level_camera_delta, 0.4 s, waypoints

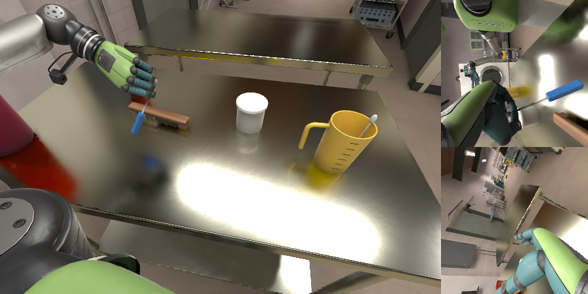R 353 80 218, -78 -8 63, 56 37 74, 96, tips 15 -12 123, 21 106 124, 4 106 125, -13 107 122, -28 104 102. L -161 293 447, 63 68 36, -52 3 85, 0, tips 18 -38 106, 19 -51 108, 7 -45 65, -10 -42 57, -22 -41 52. Camera 1450, 0 74 67, 100 0 0

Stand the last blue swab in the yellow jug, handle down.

L594464483503509493500t500498499i500502499m500500501r500500501l501500500
